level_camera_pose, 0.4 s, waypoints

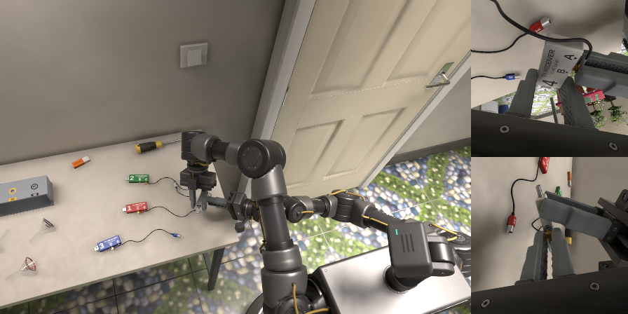R 46 1117 552, -90 30 30, -29 -95 10, 7. L 5 1118 535, 8 80 -59, 90 -31 -30, 29. Camera 1192, 10 83 55, 99 -11 0
R512779388410530530471405510007 L501779384508580441590469470029

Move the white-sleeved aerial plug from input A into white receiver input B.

R511780388410531530471405510020 L502779384508580441590468470001
